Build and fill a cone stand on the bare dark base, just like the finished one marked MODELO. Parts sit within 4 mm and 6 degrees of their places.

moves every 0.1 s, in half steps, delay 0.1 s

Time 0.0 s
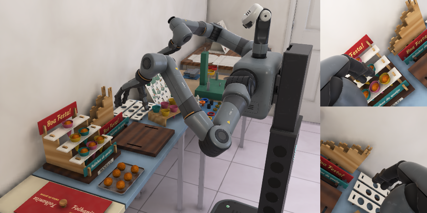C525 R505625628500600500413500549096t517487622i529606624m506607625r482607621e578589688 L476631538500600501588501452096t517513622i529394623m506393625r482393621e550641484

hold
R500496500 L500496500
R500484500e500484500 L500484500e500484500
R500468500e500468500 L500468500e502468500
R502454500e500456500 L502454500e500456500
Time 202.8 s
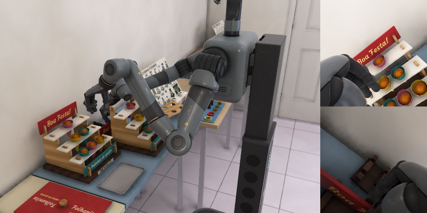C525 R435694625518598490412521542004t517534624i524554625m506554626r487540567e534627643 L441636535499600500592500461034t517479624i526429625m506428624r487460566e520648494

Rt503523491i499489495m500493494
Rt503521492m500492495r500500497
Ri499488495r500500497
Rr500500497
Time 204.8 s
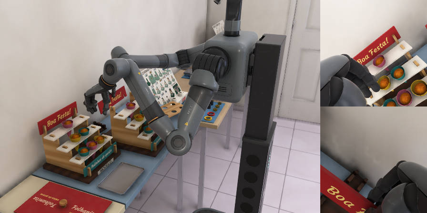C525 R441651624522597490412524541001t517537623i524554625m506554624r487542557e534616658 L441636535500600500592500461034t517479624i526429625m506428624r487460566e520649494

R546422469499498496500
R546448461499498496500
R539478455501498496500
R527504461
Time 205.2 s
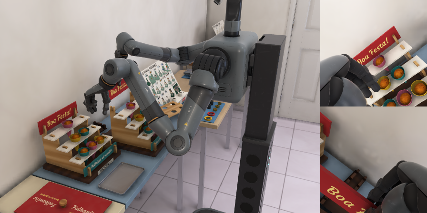C525 R451637617524597489412526539001t517537623i524554625m506554624r487542557e534615658 L441636535499600500592501461034t517479624i526429625m506428624r487460566e520649494

R513516476499500496500
R505516490
hold
R502502499
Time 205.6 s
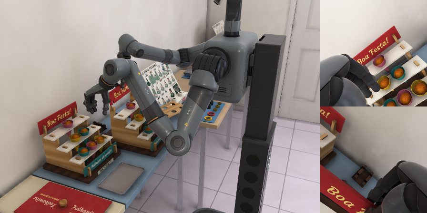C525 R453639613526596489412528539001t517537623i524554625m506554624r487542557e534617657 L441636535499600500592500461034t517479624i526429625m506428624r487460566e520649494

hold
R500500500
R501502502499498504500
R503508501498496513500
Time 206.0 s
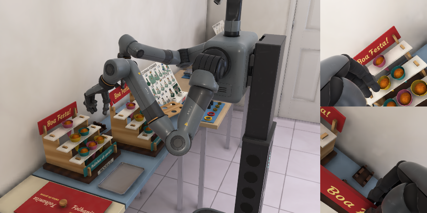C525 R453640613525596489412527539001t517537623i524554625m506554624r487542557e535617657 L441636535499600500592500461034t517479624i526429625m506428624r487460566e520649494

R504512501499496515500
R504510501
R502512499
R500518500
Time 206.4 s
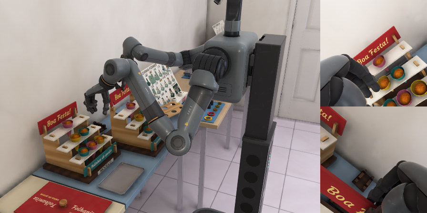C525 R454642613518598489409521537001t517537623i524554625m506554624r487542557e538620660 L441636535499600500592500461034t517479624i526429625m506428624r487460566e520649494

R500522500
R500520500
R498514501
R496508501
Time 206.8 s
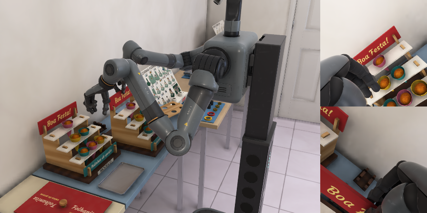C525 R454646613519598489410521537001t517537623i524554625m506554624r487542557e538622659 L441636535499600500592500461034t517479624i526429625m506428624r487460566e520649494

R494504502
R495502504i499487495m500493497r500501499
R499500503502500506500
R506500498506500517500
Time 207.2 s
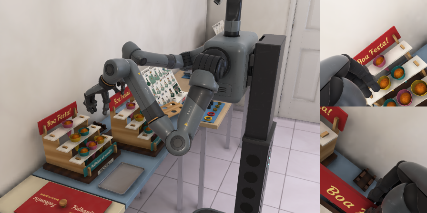C525 R453647613517598490409520537000t517538623i524555625m506555624r486543556e539622659 L441636535499600500592500461034t517479624i526429625m506428624r487460566e520649494

R511502496510500524500
R515502495511500526500e524512519
R513502495509500520500e519506517
hold
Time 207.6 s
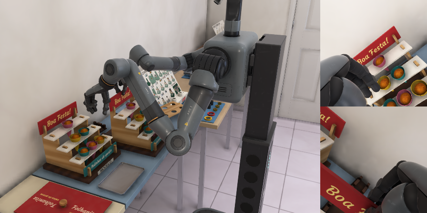C525 R455647613500600497407501538000t517538623i524555625m506555625r486543556e543624663 L441636535499600500592500461034t517479624i526429625m506428624r487460566e520648494

hold
hold
R501502497501500502500
R501506497503500503500
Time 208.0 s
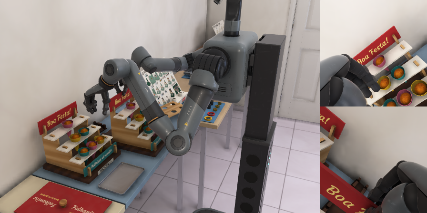C525 R455648612499600497407500538000t517538623i524555625m506555625r486543556e544625663 L441636535499600500592500461034t517479624i526429625m506428624r487460566e520648494

R502508499503500503500
R502508499503500503500
R504508499504500505500
R504510499504500505500
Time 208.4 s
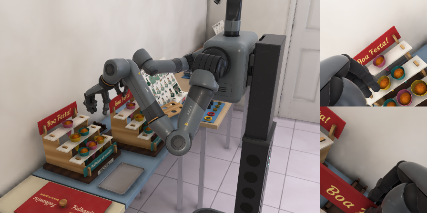C525 R455650612496600500407496538000t517538623i524555625m506555625r486543556e544626663 L441636535499600500592500461034t517479624i526429625m506428624r487460566e520648494

R502508499503500503500
R502506499503500503500t502514495i499489496m500493497
R502504499t500505499i500496499m500498499
Rt500499500i500501500m500501500
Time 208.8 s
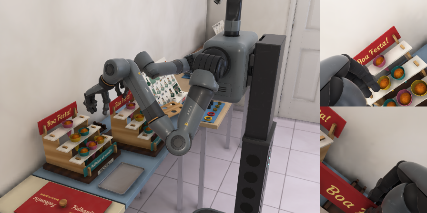C525 R455651612494600502408493538001t517537623i524555626m506555625r486543556e545626664 L441636535499600500592500461034t517479624i526429625m506428624r487460566e520648494

Rt500499500i500501500
Rt500499500i500502500m500502500
Rt500498500i500502500m500502500
Rt500494500i501507500m500506500r500499502
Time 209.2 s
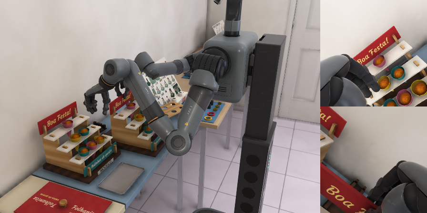C525 R455651612494600502408493538006t517535623i524558626m506557625r486543556e545626664 L441636535499600500592500461034t517479624i526429625m506428624r487460566e520648494

Rt500493500i501508499m500506500r500499505
Rt500496500i501505499r500499505
Rt500499500r500499505
Rr500499505
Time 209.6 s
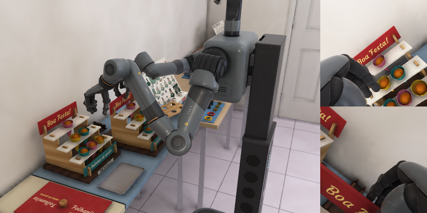C525 R455651612494600502408493538018t516529623i525564625m506563625r487542562e545626664 L441636535499600500592500461034t517479624i526429625m506428624r487460566e520648494

Rr500499504
Rr500499503
hold
hold
R500484500
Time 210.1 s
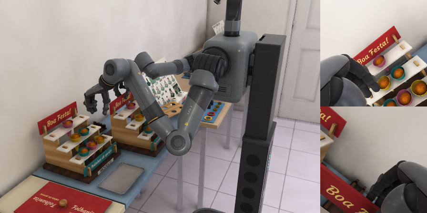C525 R455651612494600502408493538018t516530623i525564625m506563625r487540566e545626664 L441636535499600500592500461034t517479624i526429625m506428624r487460566e520648494

R501470502t500497501i500503500m500503500
R503462509t500491501i501508500m500509500
R510462522t500487500i501513500m500514500
R524464545499500498500t500484500i502516500m500517500
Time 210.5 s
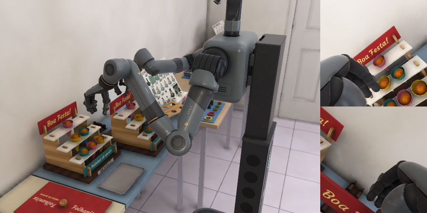C525 R456645613493600502408493538029t516524624i526570625m506569625r487540566e545624665 L441636535499600500592500461034t517479624i526429625m506428624r487460566e520648494

R540468567t500483500i502517500m500517500
R553474581499500496500t500482500i502517500m500517500e554492558
R561478585501502496500t500482500i502516500m500517500
R563482584t500482498i501513500m500517500
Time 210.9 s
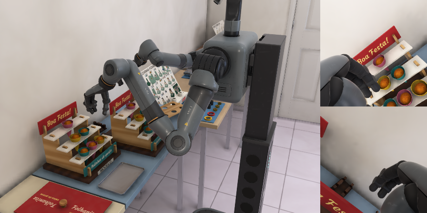C525 R465639628495600502408495538073t516502624i528592625m506592625r487540566e556623676 L441636535499600500592500461034t517479624i526429625m506428624r487460566e520649494

R564486582499502496500i501508499m500512499
R566490581t501494498i501506498
R568494580499502496500
R570496580m500501500e595484537
